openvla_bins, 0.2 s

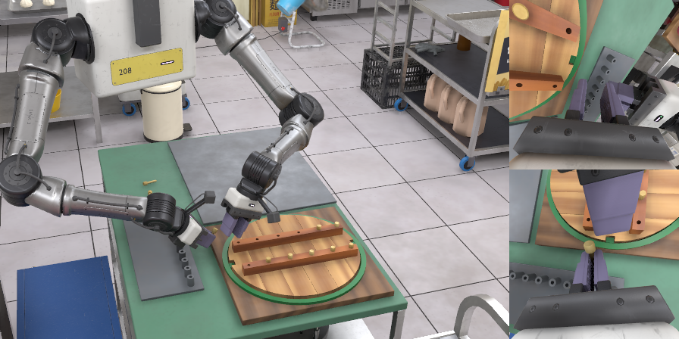R -122 176 1724, 60 43 68, 52 44 -73, 6. L -57 153 1718, -42 88 23, -74 -18 -64, 24. Base. Camera 1982, 1 -86 -51

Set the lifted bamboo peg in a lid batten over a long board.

128 128 128 128 128 128 1 113 117 130 114 116 148 66 128 128 128
